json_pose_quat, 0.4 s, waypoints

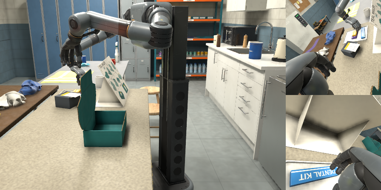R 425 -382 865, 0 0 -100, -57 82 1, 50, tips 17 14 124, 27 80 125, 6 80 125, -16 80 121. L 496 199 1111, -1 0 -100, -42 91 0, 69, tips 17 -4 123, 27 -89 124, 6 -89 124, -16 -90 121. Base. Camera 564 1477 1325, -29 -91 -29, -95 31 0
{"right": {"position": [0.425, -0.382, 0.865], "rotation": [0.002, 0.299, -0.954, -0.002], "gripper": 0.050, "thumb": [0.017, 0.014, 0.124], "index": [0.027, 0.080, 0.125], "middle": [0.006, 0.080, 0.125], "ring": [-0.016, 0.080, 0.121]}, "left": {"position": [0.496, 0.199, 1.111], "rotation": [0.005, 0.217, -0.976, 0.000], "gripper": 0.069, "thumb": [0.017, -0.004, 0.123], "index": [0.027, -0.089, 0.124], "middle": [0.006, -0.089, 0.124], "ring": [-0.016, -0.090, 0.121]}, "base": [0.000, 0.000, 0.000]}

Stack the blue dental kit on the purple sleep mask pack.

{"right": {"position": [0.404, -0.375, 0.871], "rotation": [0.001, 0.496, -0.868, -0.003], "index": [0.027, 0.081, 0.125]}, "left": {"position": [0.496, 0.199, 1.112], "ring": [-0.016, -0.089, 0.121]}}
